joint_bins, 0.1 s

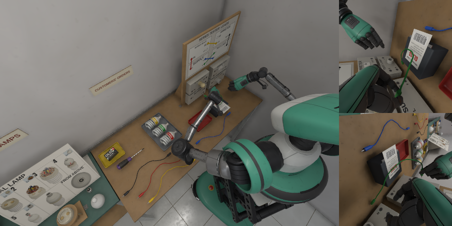R joints 42 38 -30 97 72 -71 -102, 577 -150 162, 72 8 -69, -35 90 -26, 20, tips 15 22 125, 15 71 126, 7 44 74, -10 40 66, -21 39 59. L joints 50 35 -52 112 36 -68 -30, 541 62 171, 60 27 -76, -27 96 13, 1, tips 16 -35 124, 16 -57 125, 7 -45 62, -10 -43 56, -22 -42 51. Torso joints 290. Base. Camera -44 505 1053, 53 -15 -84, -34 -94 -4

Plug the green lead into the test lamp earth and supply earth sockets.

130 126 127 126 128 125 136 53 128 128 128 128 128 128 128 128 128 128 128 128 128 128 128 128 128 128 131 125 127 130 0 128 127 128 128 128 128 128 128 128 128 128 128 128 128 128 128 128 128 128
